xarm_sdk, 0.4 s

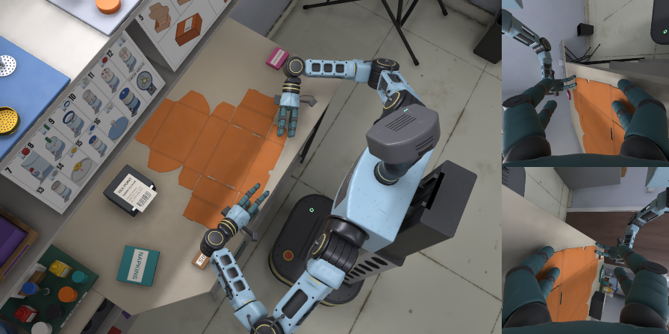R 361 -113 58, -35 86 -38, -15 35 93, 88, tips 18 -52 131, 19 53 131, -19 53 131, -19 -48 132. L 337 142 60, -18 -91 -37, 8 36 -93, 89, tips 18 53 131, 19 -53 131, -19 -53 131, -19 50 132. Base. Camera 225 529 1491, 12 -31 -94, -88 -48 5
right.set_servo_cartesian([360.9, -112.9, 58.0, 112.1, 0.2, -157.6])
right.set_gripper_position(671)
right.move_thumb(18.3, -51.7, 131.1)
right.move_index(18.6, 52.7, 131.0)
right.move_middle(-18.6, 52.7, 131.0)
right.move_ring(-18.6, -48.5, 132.0)
left.set_servo_cartesian([337.5, 142.4, 59.6, -111.9, 0.5, 168.3])
left.set_gripper_position(680)
left.move_thumb(18.5, 52.9, 130.9)
left.move_index(18.6, -52.7, 130.9)
left.move_middle(-18.6, -52.7, 130.9)
left.move_ring(-18.6, 50.3, 131.5)
base.move(0.0, 0.0, 0.0)

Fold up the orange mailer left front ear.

right.set_servo_cartesian([358.2, -114.6, 55.5, 112.2, -0.2, -157.1])
right.set_gripper_position(710)
right.move_thumb(19.3, -56.7, 130.1)
right.move_index(18.6, 53.1, 131.0)
right.move_middle(-18.6, 53.1, 131.0)
right.move_ring(-18.6, -61.4, 128.9)
left.set_servo_cartesian([341.4, 199.2, 85.3, -110.1, 0.0, 167.6])
left.set_gripper_position(690)
left.move_thumb(18.4, 53.3, 130.6)
left.move_index(18.6, -53.1, 130.8)
left.move_middle(-18.6, -53.0, 130.8)
left.move_ring(-18.6, 53.5, 130.8)
base.move(0.0, -0.1, 0.0)
